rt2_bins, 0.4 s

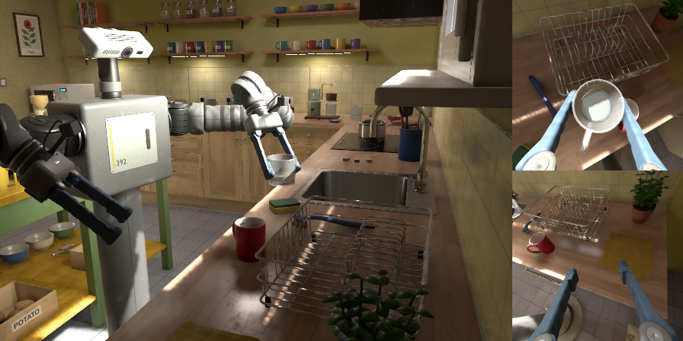R 502 -378 220, 56 47 -68, 64 -77 0, 83. L 550 116 214, 54 -17 -83, -30 -95 0, 77. Camera 1104 -815 492, -55 80 -25, 83 56 -1

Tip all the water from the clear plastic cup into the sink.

0 128 128 128 128 128 128 85 119 203 125 128 128 168 102
